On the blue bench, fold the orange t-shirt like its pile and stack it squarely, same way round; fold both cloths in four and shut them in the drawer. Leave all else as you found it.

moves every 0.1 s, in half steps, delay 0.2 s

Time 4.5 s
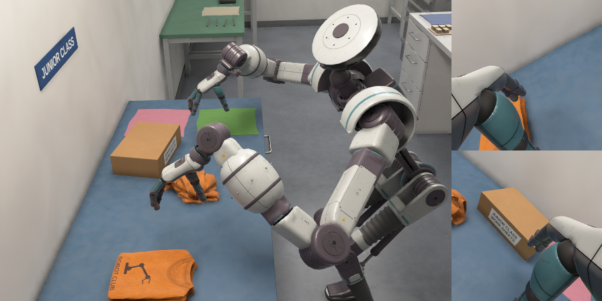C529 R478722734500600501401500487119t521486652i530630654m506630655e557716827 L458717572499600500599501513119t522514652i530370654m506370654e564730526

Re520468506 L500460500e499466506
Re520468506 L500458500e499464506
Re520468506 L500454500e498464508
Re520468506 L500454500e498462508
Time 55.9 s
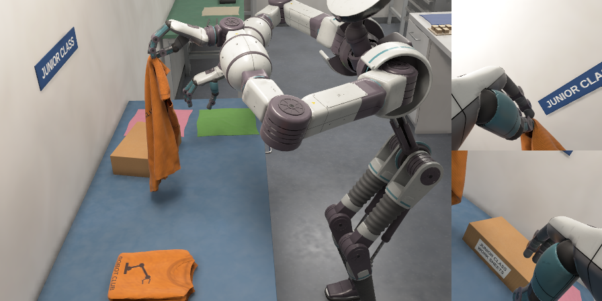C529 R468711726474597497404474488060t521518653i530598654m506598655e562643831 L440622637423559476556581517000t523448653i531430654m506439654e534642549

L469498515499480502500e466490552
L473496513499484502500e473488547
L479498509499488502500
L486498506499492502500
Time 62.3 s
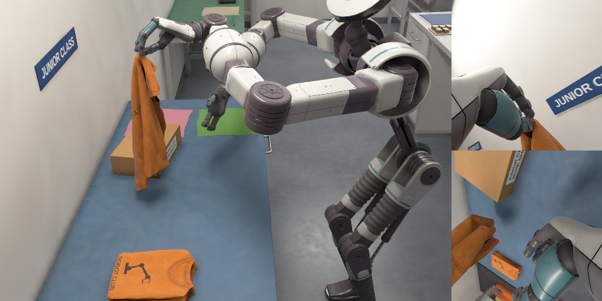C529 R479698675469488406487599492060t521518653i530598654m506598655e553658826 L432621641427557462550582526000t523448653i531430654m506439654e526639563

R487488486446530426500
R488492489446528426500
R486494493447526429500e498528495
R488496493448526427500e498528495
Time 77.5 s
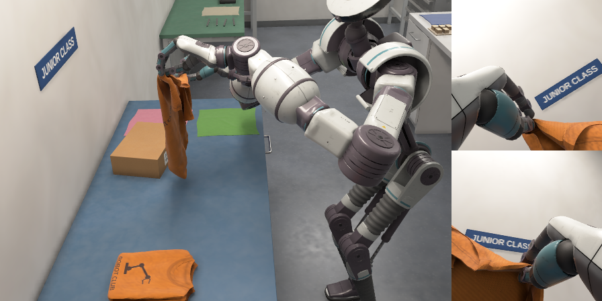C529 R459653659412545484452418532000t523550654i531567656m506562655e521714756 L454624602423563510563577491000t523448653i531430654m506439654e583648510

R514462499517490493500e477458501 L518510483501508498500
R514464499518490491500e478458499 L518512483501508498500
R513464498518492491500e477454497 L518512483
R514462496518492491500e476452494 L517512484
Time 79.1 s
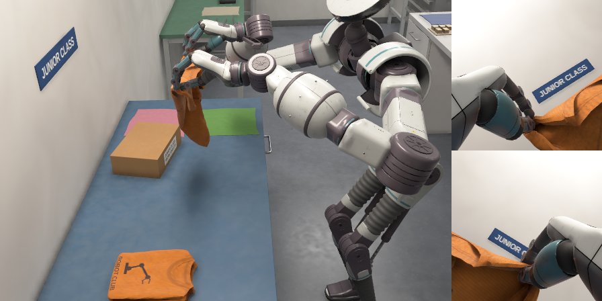C529 R468631657424564490436423492000t523550654i531567656m506562655e507687753 L465631592425564517562577486000t523448653i531430654m506439654e603650503

hold
hold
hold
hold
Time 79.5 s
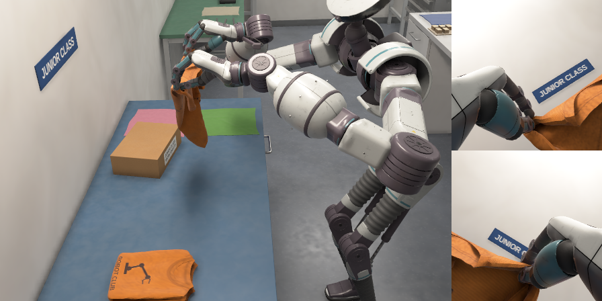C529 R468631657424564490437423492000t523550654i531567656m506562655e507688753 L465631592425564517562577486000t523448653i531430654m506439654e603650503

hold
hold
hold
hold
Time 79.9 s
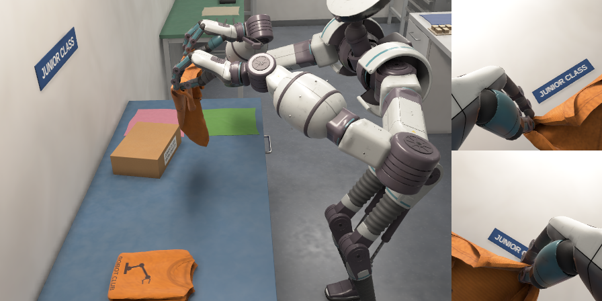C529 R468631657424564490437423492000t523550654i531567656m506562655e507688753 L465631592425564517562577486000t523448653i531430654m506439654e603650503

hold
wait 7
B499501500
B498504499
B496509497
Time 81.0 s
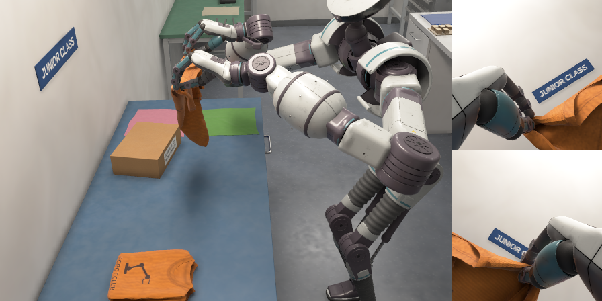C529 R468631657424564490437423492000t523550654i531567656m506562655e507688753 L465631592425564517562577486000t523448653i531430654m506439654e603650503

B493514495
R503498495503500499500 B490518494
B488522494
B486526492
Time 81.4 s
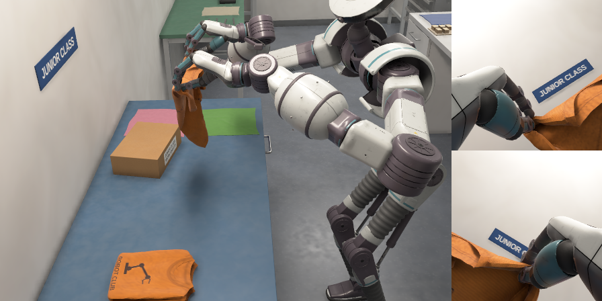C529 R471632654424564491436423493000t523550654i531567656m506562655e511687750 L467631590425564517562577485000t523448653i531430654m506439654e604650499

B484529491
B482532490
B481535489
B481537488
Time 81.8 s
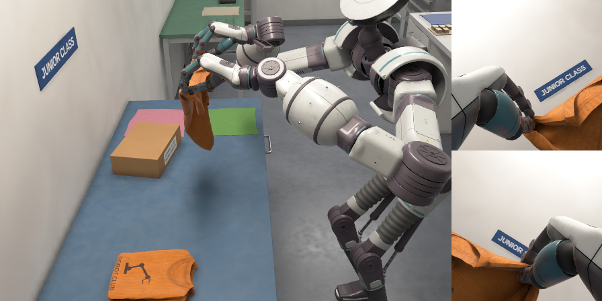C529 R477631648424564493436424494000t523550654i531567656m506562655e518687744 L472631584426564519562577484000t523448653i531430654m506439654e607650492

B480538488
B480539488
R499500502 B479539488
B479539488
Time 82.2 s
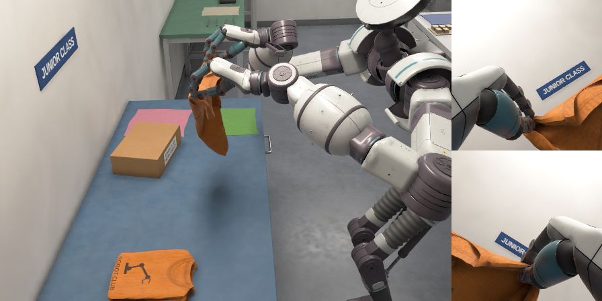C529 R487631639424564495436423496000t523550654i531567656m506562655e530687734 L480631575426564522561577482000t523448653i531430654m506439654e611650479

B480538489
B481536489
B482534489
B483531490
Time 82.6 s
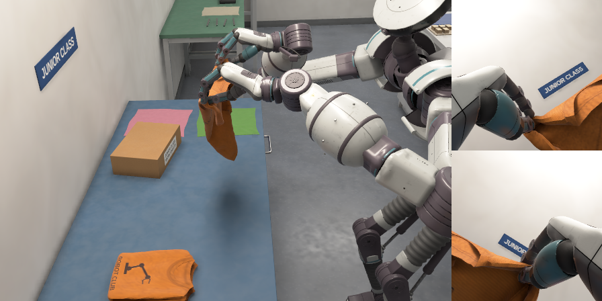C529 R496631629423564498436423498000t523550654i531567656m506562655e543687723 L487631565427564524561577480000t523448653i531430654m506439654e614650465

B485528491
B487524493
B489521494
B491517495
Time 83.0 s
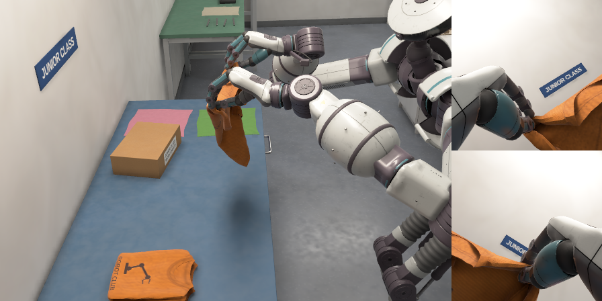C529 R504631622423564500436423500000t523550654i531567656m506562655e553687713 L492631558428564526560577478000t523448653i531430654m506439654e617650453

B494512496
B496507498
hold
hold
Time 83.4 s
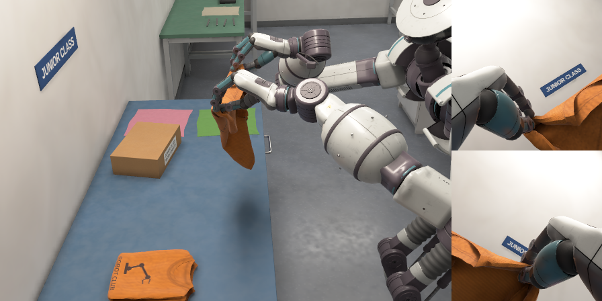C529 R507631617423564502436423501000t523550654i531567656m506562655e559687707 L495631553428564527560577477000t523448653i531430654m506439654e619650446

hold
hold
R501500498
hold
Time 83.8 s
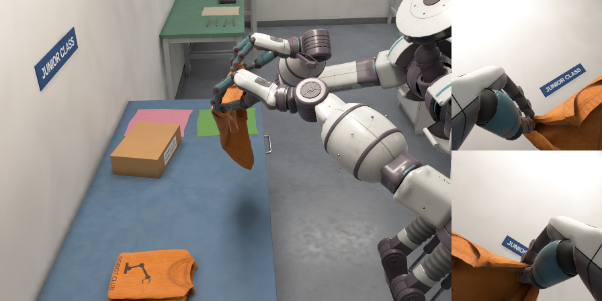C529 R507631618424564501436423501000t523550654i531567656m506562655e559687707 L495631554428564527560577477000t523448653i531430654m506439654e619650446

hold
hold
hold
hold
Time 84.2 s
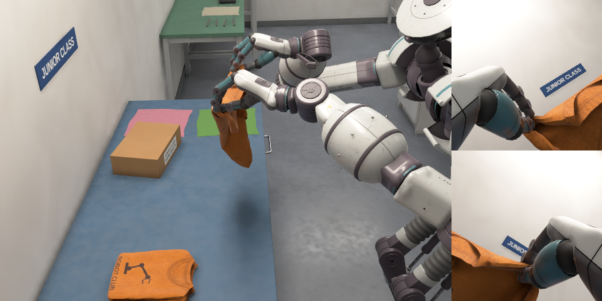C529 R507631617423564501436423501000t523550654i531567656m506562655e559687707 L495631554428564527560577477000t523448653i531430654m506439654e619650446

E492501
E469505
E441508
E424511
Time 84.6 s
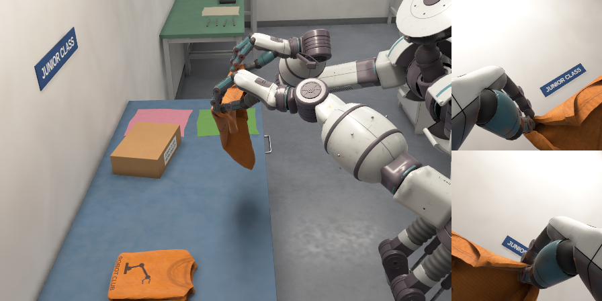C529 R507631617424564501436423501000t523550654i531567656m506562655e559687707 L495631554428564527560577477000t523448653i531430654m506439654e619650446

E429510
R500500500
hold
hold
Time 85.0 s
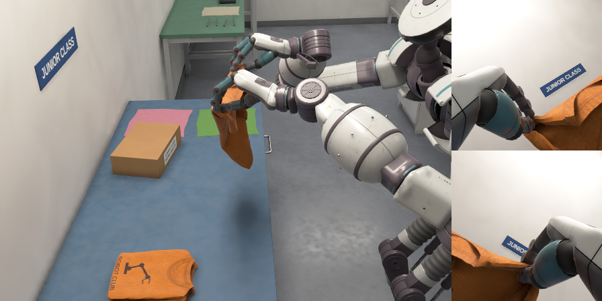C529 R507631617424564501436423501000t523550654i531567656m506562655e559687707 L495631554428564527560577477000t523448653i531430654m506439654e619650446

hold
hold
hold
hold
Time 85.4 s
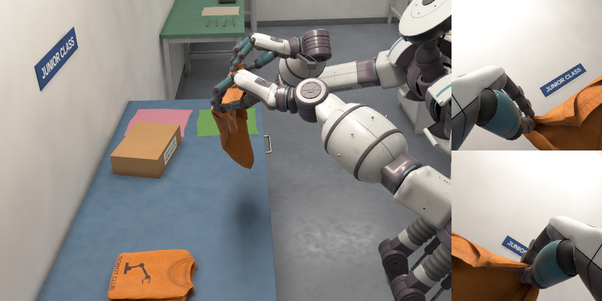C529 R507631617424564501436423501000t523550654i531567656m506562655e559687707 L495631554428564527560577477000t523448653i531430654m506439654e619650446

hold
R508502510500498500500 L510502508
R514506520500496498500 L520506518500500498500
R522512534500494498500 L534512532
R528514542500492498500 L542514540498500496500
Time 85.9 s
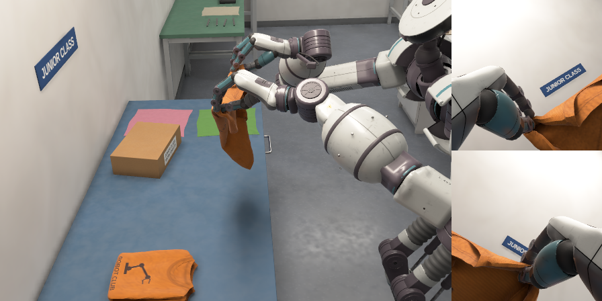C529 R508632618424565501435424500000t523550654i531567656m506562655e560688709 L496631555428564527560577477000t523448653i531430654m506439654e619650446

R530518546500490496500 L544518544
R528518548502490494500e538514562 L542518544498500496500
R524522548502490494500e544514566 L540522542498500494500
R524520548500488496500e552516568 L540522542498500494500
